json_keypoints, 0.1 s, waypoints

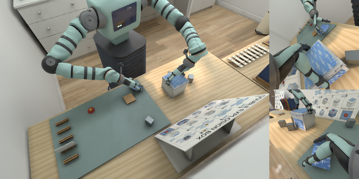R 382 -154 36, -18 69 -70, 98 11 -15, 76, tips 13 0 106, 17 82 106, 4 94 103. L 559 2 95, -1 0 -100, 17 98 0, 81, tips 13 23 96, 17 -101 97, 3 -100 98. Base. Camera 850 -494 740, -49 34 -80, 63 77 -7
{"right": {"points": [403.7, -237.2, 120.2, 334.7, -159.9, 43.1, 428.7, -149.1, 29.0], "thumb": [13.0, -0.2, 106.0], "index": [17.3, 82.2, 106.4], "middle": [3.5, 93.9, 102.6]}, "left": {"points": [559.6, 2.5, 214.8, 567.7, 52.0, 94.8, 550.1, -47.1, 94.9], "thumb": [12.6, 22.9, 96.1], "index": [17.1, -100.8, 96.7], "middle": [3.1, -100.2, 98.3]}, "base": [0.0, 0.0, 0.000]}

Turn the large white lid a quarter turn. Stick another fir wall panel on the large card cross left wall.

{"right": {"points": [405.0, -231.0, 124.6, 336.4, -149.8, 50.7, 430.8, -148.7, 28.0], "thumb": [12.9, -0.3, 106.2], "index": [17.4, 83.1, 105.2], "middle": [3.6, 94.5, 101.7]}, "left": {"points": [559.4, 2.9, 214.1, 567.7, 52.0, 93.9, 550.5, -47.1, 94.3], "thumb": [12.3, 22.5, 96.3], "index": [17.0, -97.1, 98.6], "middle": [2.9, -99.4, 98.4]}, "base": [0.3, -0.7, 0.000]}
